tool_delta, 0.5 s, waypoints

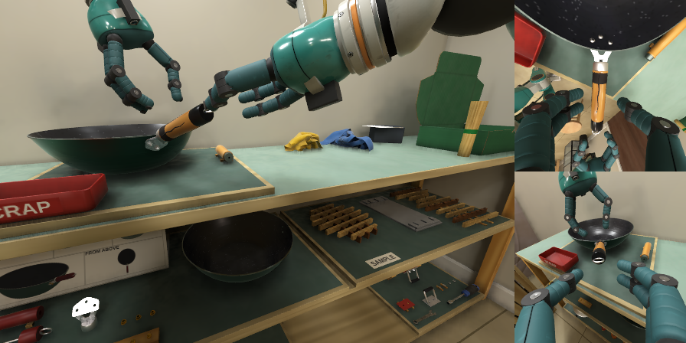R -31 -5 293, -75 33 57, 61 3 79, 48, tips 0 -33 146, 12 32 147, -12 32 147. L -170 -17 382, 39 92 1, 53 -24 81, 48, tips 0 33 146, 12 -32 147, -12 -32 147. Base. Camera 942, 0 30 95, 100 0 0

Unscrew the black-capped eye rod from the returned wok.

R501499501500501569501t500500499i500500500m500500500 L500500500500500500501t500500500i500499500m500499500 B500500500
